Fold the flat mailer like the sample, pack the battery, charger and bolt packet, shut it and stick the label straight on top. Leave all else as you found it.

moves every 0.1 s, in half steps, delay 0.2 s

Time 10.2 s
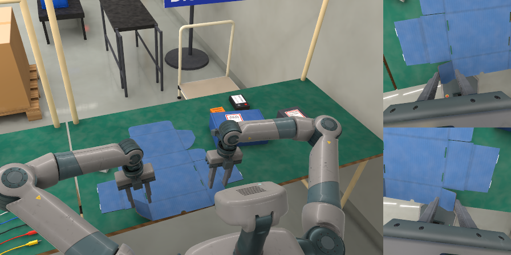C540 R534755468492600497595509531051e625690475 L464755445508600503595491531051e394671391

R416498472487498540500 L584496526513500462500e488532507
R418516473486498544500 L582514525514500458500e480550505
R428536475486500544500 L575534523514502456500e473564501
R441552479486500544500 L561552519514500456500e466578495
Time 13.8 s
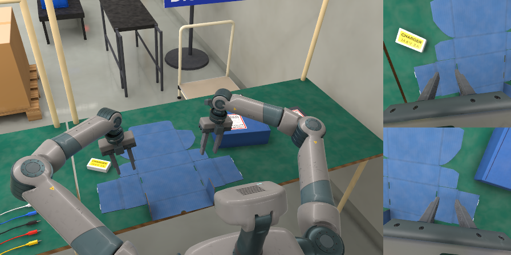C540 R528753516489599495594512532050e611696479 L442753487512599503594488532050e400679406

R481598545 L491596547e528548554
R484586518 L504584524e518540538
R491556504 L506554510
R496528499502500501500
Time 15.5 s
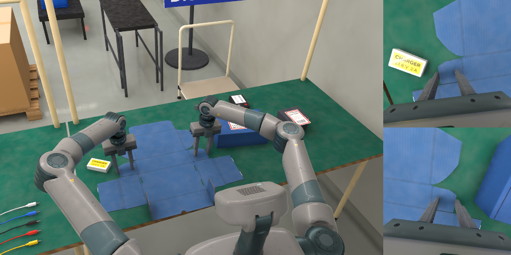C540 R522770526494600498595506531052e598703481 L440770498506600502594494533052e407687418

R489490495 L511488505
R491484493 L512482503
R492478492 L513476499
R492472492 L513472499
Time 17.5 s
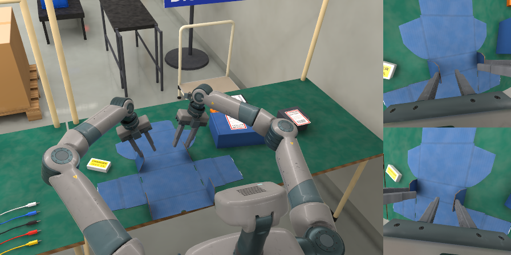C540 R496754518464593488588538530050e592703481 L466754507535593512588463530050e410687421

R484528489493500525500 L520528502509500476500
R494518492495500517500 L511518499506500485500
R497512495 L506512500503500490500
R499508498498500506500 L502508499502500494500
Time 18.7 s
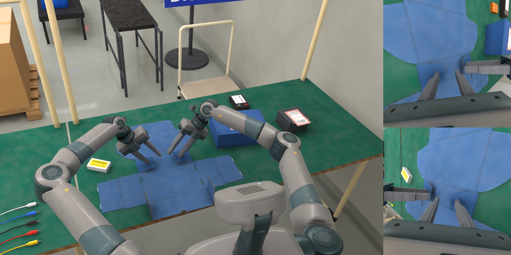C540 R491762516446582482578557527050e598716481 L471762509554583518578444527050e403699418

hold
hold
hold
R525460507504500487500 L477460493496500513500
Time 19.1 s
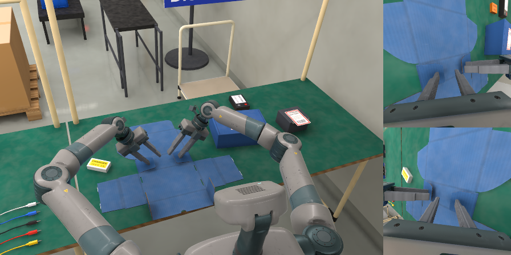C540 R491762516446582482578557526050e599717481 L470762509554582518578443526050e403700417

R551424519508500473500 L450424486492500527500e520426504
R581394529513500462500 L422394476489500540500
R601396531514500456500 L405396463485500546500
R623424520514500456500e513404489 L395424443486500544500
R638458506513500460500 L391458421487500540500
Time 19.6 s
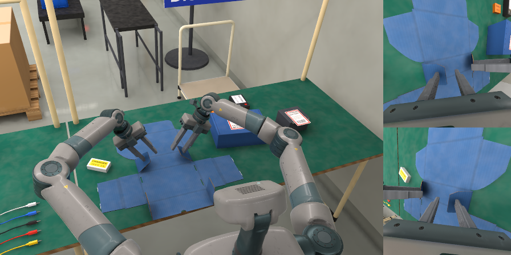C540 R497754519454588484583548528050e598708481 L464754508546588515583452528050e404692417

R646496485511500468500 L395496400489500532500e460466437
R646520469509500476500 L404520385490500526500e445486424
R645538458506500479500 L410538379492500521500e439498416
R646546454505500481500 L415546376493500519500
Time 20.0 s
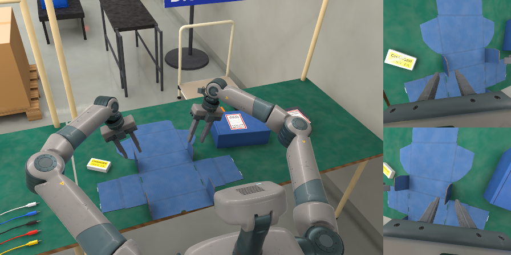C540 R520746520476597492592525531050e609695479 L446746495524597509592475531050e400680407

R644548453505500483500 L416548377493500517500
R640552454505500483500 L418552379493500517500
R622568460504500487500 L432566396494500515500
R595584465501500488500 L449584417495500511500e465534447
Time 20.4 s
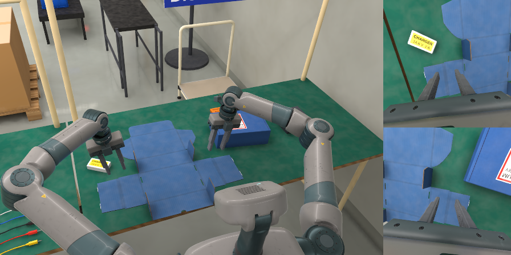C540 R539752514485599496594516532050e624696477 L434752479515599506593484532050e392681396

R557588477 L471588448496500507500
R527580485 L489578474
R506552493 L499550489
L503526497
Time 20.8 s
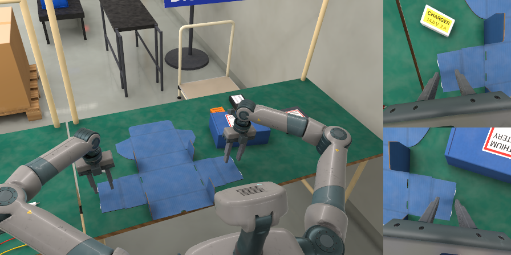C540 R556764509491600498594509532050e638702473 L424764464508600503594491532050e385686385

hold
hold
hold
R498506493 L507504498
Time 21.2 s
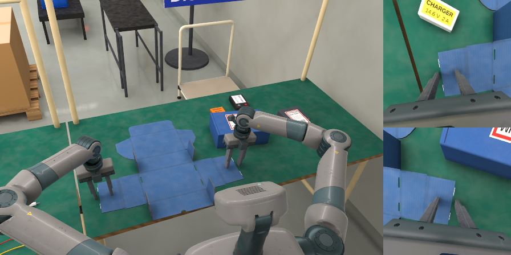C540 R557770508492600498594508532050e639705473 L424770463507600503594492532050e384688385

R493506490 L511504499
R490506485 L513504497
R486506482 L517504499501502498500
R485506479 L521504500
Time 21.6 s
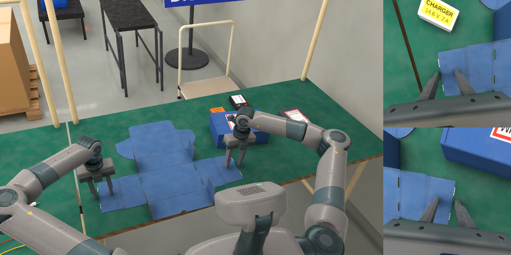C540 R557770508493600498595507532051e638705473 L424770464506600503595493532051e385688385

R485506479499502504500 L523504500
R486504484 L521502500
R487502486 L520500502
R489498488497502503500 L516496501
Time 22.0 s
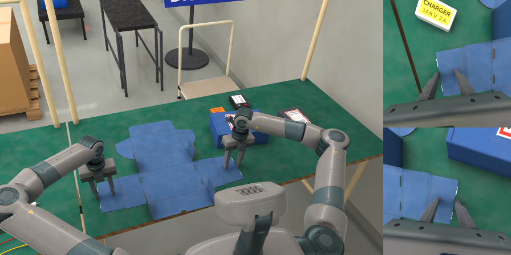C540 R555770507494600499594506532051e637704473 L425770464505600502595494531051e385688386

R489494488 L516492501
R490490491 L515488500
R490484493 L512482501
R490478493 L512476501
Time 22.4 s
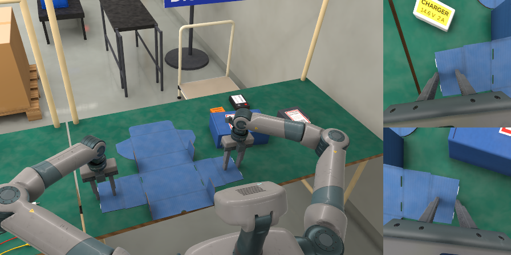C540 R555770506494600499595506531052e637704473 L426770463505600502595495531052e385688387

R490472493 L512472503502500494500
R487466494496500507500e498486499 L513466504
R485460494e494480500 L515460504502500492500
R479454492498500508500 L523452507
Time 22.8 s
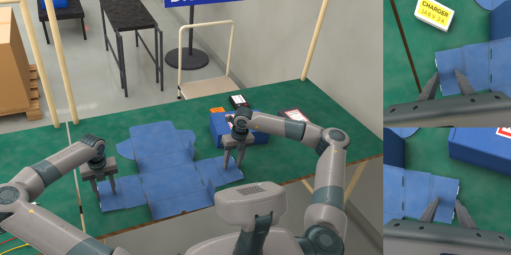C540 R555767505494600499595506531052e637703473 L426767463505600502595494531052e385687386

R474450490498498508500 L529448508502500492500
R463446485 L538446511e513474512
R459446484 L544446513
R470450489498500508500 L531450509502502492500
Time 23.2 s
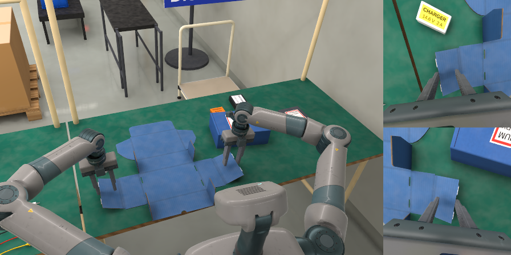C540 R553761505492600498595508531052e637699473 L428761464507600502595492532052e386685386

R493462496497500510500 L508462500505502491500
R533494509497500512500 L468494487505500489500
R564530518497500512500 L438530478505500489500
R565572519496500513500 L438570478504500487500e466556453
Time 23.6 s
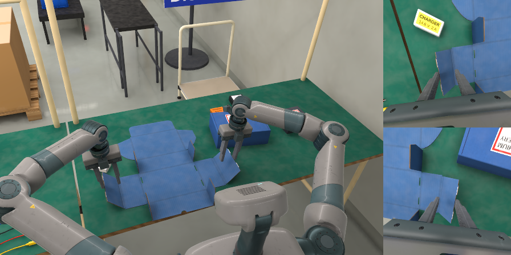C540 R549754504490599497595510531050e634696473 L432753465509600503595490531051e388681387

R544594513496500513500 L457594484503500488500e473556470
R508580500 L495578496503500490500
R479544492 L522546504
R468502489500500500500 L535502510502500501500
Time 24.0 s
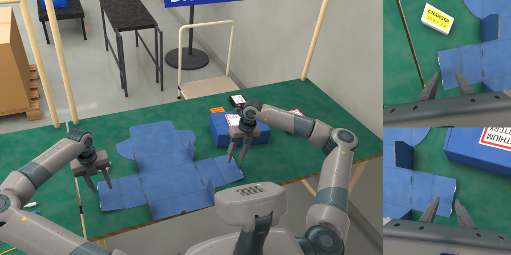C540 R558763506483598494593518531050e645705470 L423763462517598505594482531050e382690379

R468472487501500496500 L535472508501500504500
R468456487504500495500 L535454510498500506500
R461450485504500495493 L542448512498500506493
R447456481e449466517 L554456515499500504500
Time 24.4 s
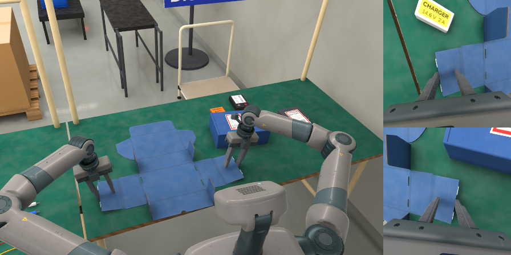C540 R554765505483598494594517530052e641704472 L427765464516599505594483531052e383688382

R436468476501498498483 L565468520499502502488
R436488478 L567488521e528480547
R447496483501500498476 L553496517499500502489e527480543
R461502485501500496500 L545500511499500504500
